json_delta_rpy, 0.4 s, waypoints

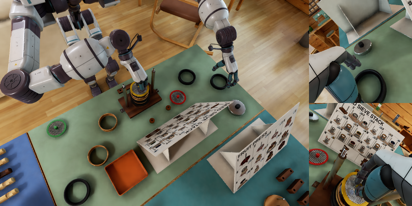R 693 89 161, 0 0 -100, 100 5 0, 4, tips 22 46 153, 33 69 154, 9 72 154. L 824 596 59, 0 0 -100, -100 -8 0, 119, tips 22 13 151, 34 -128 154, 9 -130 155. Base. Camera 1147 -133 937, -37 27 -89, 51 86 5

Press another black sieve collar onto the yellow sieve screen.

{"right": {"position": {"x": 0.9, "y": 0.0, "z": -14.8}, "rotation": {"roll": 0.0, "pitch": 0.0, "yaw": 0.2}, "grip": 0.00, "thumb": {"thumb_x": -0.4, "thumb_y": 14.1, "thumb_z": -5.0}, "index": {"index_x": -0.7, "index_y": -5.7, "index_z": -2.0}, "middle": {"middle_x": -0.8, "middle_y": -9.7, "middle_z": -4.7}}, "left": {"position": {"x": 4.0, "y": -1.0, "z": -11.5}, "thumb": {"thumb_x": 0.0, "thumb_y": 0.1, "thumb_z": 0.0}, "index": {"index_x": 0.5, "index_y": -2.9, "index_z": -0.7}}, "base": {"forward": -0.1, "left": 0.0, "turn_left": 0.0}}
